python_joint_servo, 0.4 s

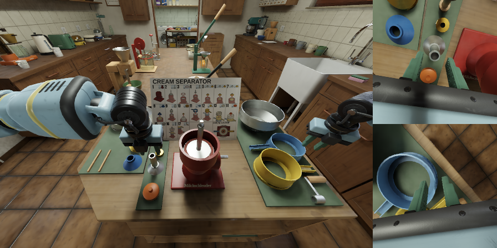R joints 129 73 -105 94 -96 78 52, 522 -503 891, 15 -10 -98, -50 -86 1, 28. L joints 128 35 -97 115 -92 85 81, 470 127 923, 14 1 -99, 1 -100 -1, 44. Torso joints 379. Base. Head 0 42. Camera 208 0 1288, 74 0 -67, 0 -100 0
right.servo_j([2.259, 1.273, -1.839, 1.640, -1.672, 1.364, 0.907])
right.gripper.move(0.028)
left.servo_j([2.230, 0.618, -1.687, 2.010, -1.606, 1.476, 1.406])
left.gripper.move(0.044)
torso.move(0.379)
base.move(0.000, 0.000, 0.000)
head.move(-0.001, 0.732)

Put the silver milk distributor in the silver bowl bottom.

left.servo_j([2.192, 0.615, -1.706, 2.005, -1.643, 1.453, 1.408])
